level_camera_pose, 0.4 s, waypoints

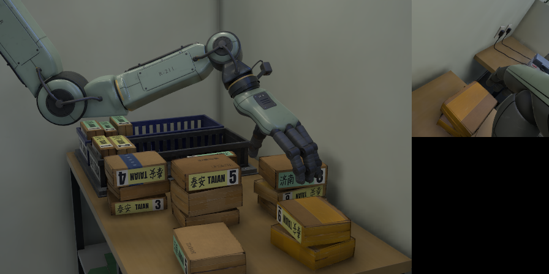R 150 367 1065, 11 99 7, 58 -1 -81, 115, tips 19 -33 136, 27 145 136, 5 146 136, -17 145 132. Base. Camera 521, 0 27 96, 100 1 0
R538592516511599507558499419115t500500500i500500500m500500500r500500500 B500500500

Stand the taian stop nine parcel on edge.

R546601502521598503529497404115
